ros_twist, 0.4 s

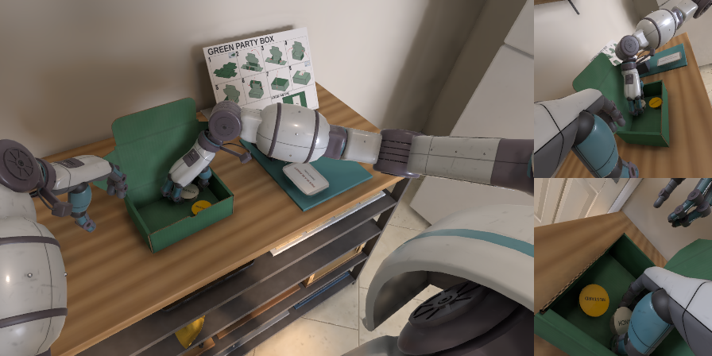R 708 158 887, 20 -4 -98, -3 100 -5, 46, tips 22 22 153, 30 88 155, 6 90 154. L 626 384 1047, 5 -8 -100, -57 81 -9, 71, tips 21 -12 153, 30 -104 154, 5 -104 154. Base. Camera 64 425 1650, 54 -46 -71, -57 -82 9

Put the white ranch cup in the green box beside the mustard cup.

right_twist: {linear: {x: -0.002, y: -0.003, z: -0.005}, angular: {x: 0.00, y: 0.00, z: 0.00}}
right_gripper: {position: 0.049}
right_thumb: {thumb_x: -0.002, thumb_y: -0.028, thumb_z: 0.003}
right_index: {index_x: 0.001, index_y: 0.022, index_z: 0.005}
right_middle: {middle_x: -0.001, middle_y: 0.008, middle_z: 0.003}
left_twist: {linear: {x: 0.000, y: 0.000, z: 0.000}, angular: {x: 0.00, y: 0.00, z: 0.00}}
left_gripper: {position: 0.072}
left_thumb: {thumb_x: 0.000, thumb_y: 0.000, thumb_z: 0.000}
left_index: {index_x: 0.000, index_y: 0.000, index_z: 0.000}
left_middle: {middle_x: 0.000, middle_y: 0.000, middle_z: 0.000}
cmd_vel: {linear: {x: 0.000, y: 0.000}, angular: {z: 0.000}}
